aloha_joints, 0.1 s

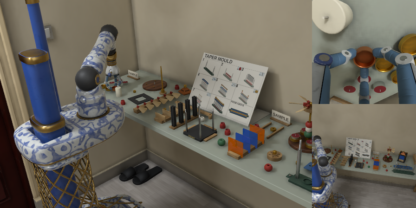R joints -33 62 27 70 -29 55 -41, 454 432 34, 0 0 -100, -26 97 0, 36, tips 0 -24 146, 23 13 146, -23 14 146. Torso joints 533. Base. Camera -662 -1449 891, 55 72 -42, 77 -63 -8
[-0.568, 1.080, 0.479, 1.213, -0.514, 0.962, -0.715, 0.25, 0.000, -0.024, 0.146, 0.023, 0.013, 0.146, -0.023, 0.014, 0.146, 0.533, 0.000, 0.000, 0.000]

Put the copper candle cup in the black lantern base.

[-0.558, 1.024, 0.496, 1.216, -0.494, 1.016, -0.726, 0.15, 0.000, -0.004, 0.137, -0.002, -0.001, 0.131, 0.002, -0.001, 0.132, 0.533, 0.000, 0.000, 0.000]
